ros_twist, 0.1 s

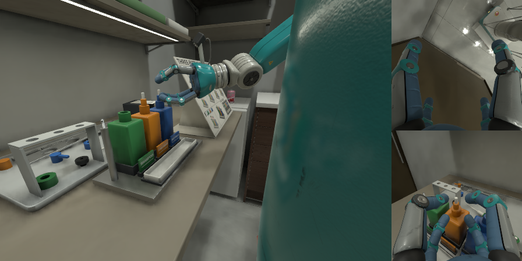R 389 -375 184, 72 67 -17, 40 -60 -69, 39, tips 0 -26 123, 27 0 123, 0 27 123, -27 0 123. L 358 397 278, 0 0 -100, 0 -100 0, 126, tips 0 73 123, 73 0 123, 0 -73 123, -73 0 123. Base. Head -60 20. Camera 123 -80 221, 47 -81 -35, -86 -51 0

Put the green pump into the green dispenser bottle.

right_twist: {linear: {x: 0.062, y: 0.024, z: 0.063}, angular: {x: 0.28, y: 0.67, z: -0.66}}
right_gripper: {position: 0.033}
right_thumb: {thumb_x: 0.000, thumb_y: -0.026, thumb_z: 0.010}
right_index: {index_x: 0.048, index_y: 0.000, index_z: 0.010}
right_middle: {middle_x: 0.000, middle_y: 0.048, middle_z: 0.010}
right_ring: {ring_x: -0.046, ring_y: 0.000, ring_z: 0.020}
left_twist: {linear: {x: 0.000, y: 0.000, z: 0.000}, angular: {x: 0.00, y: 0.00, z: 0.00}}
left_gripper: {position: 0.126}
left_thumb: {thumb_x: 0.000, thumb_y: 0.000, thumb_z: 0.000}
left_index: {index_x: 0.000, index_y: 0.000, index_z: 0.000}
left_middle: {middle_x: 0.000, middle_y: 0.000, middle_z: 0.000}
left_ring: {ring_x: 0.000, ring_y: 0.000, ring_z: 0.000}
cmd_vel: {linear: {x: 0.000, y: 0.000}, angular: {z: 0.00}}
head: {pan: 0.00, tilt: 0.00}
